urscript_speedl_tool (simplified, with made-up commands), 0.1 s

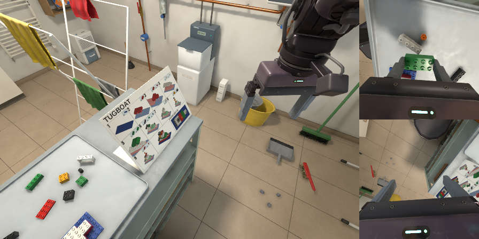R 204 278 265, 0 100 0, -100 0 -4, 110. L -486 620 -68, 0 100 0, -89 0 46, 62. Base. Camera 702, 0 75 66, 100 0 0

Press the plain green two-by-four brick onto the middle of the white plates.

right: speedl(in_tool([0.000, 0.000, 0.000, 0.00, 0.00, 0.00]), a=5)
right: rq_move(0)
left: speedl(in_tool([-0.226, -0.078, -0.004, 0.06, -0.03, 0.17]), a=5)
left: rq_move(133)
set_base([0.000, 0.000, 0.00])
